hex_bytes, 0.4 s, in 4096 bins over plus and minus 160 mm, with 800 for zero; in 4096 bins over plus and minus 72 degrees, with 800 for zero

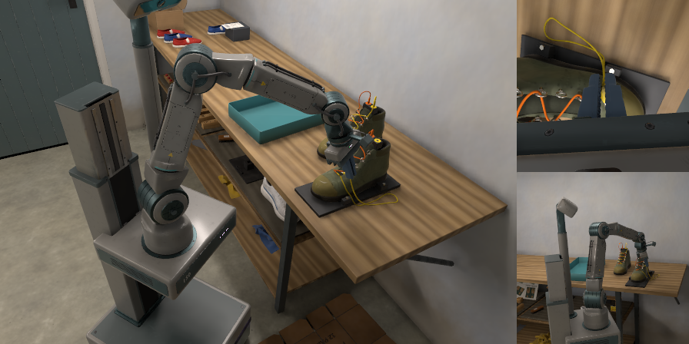R 291 681 858, 38 93 0, -63 26 -73, 5. Base. Camera 820, 2 62 78, 100 -4 0

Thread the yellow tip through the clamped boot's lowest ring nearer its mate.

68B72184D8618D99FCFF8800800800
